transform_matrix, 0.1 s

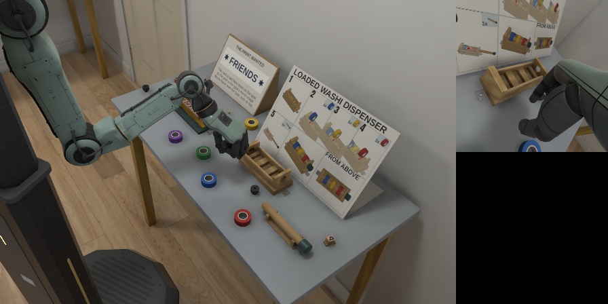R 386 -351 95, 1 2 -100, 5 -100 -2, 22, tips 20 28 149, 20 86 150, 8 52 90, -13 49 80. Base. Camera -468 -766 996, 65 32 -69, 45 -89 1
matrix: 0.999 0.047 0.009 0.386 0.047 -0.999 0.016 -0.351 0.010 -0.016 -1.000 0.095; gripper: 0.022; thumb: 0.020 0.028 0.149; index: 0.020 0.086 0.150; middle: 0.008 0.052 0.090; ring: -0.013 0.049 0.080
base: 0.000 0.000 0.000

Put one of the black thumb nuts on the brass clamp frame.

matrix: 0.991 -0.136 -0.001 0.361 -0.136 -0.991 0.000 -0.410 -0.001 0.000 -1.000 0.089; thumb: 0.020 0.027 0.149
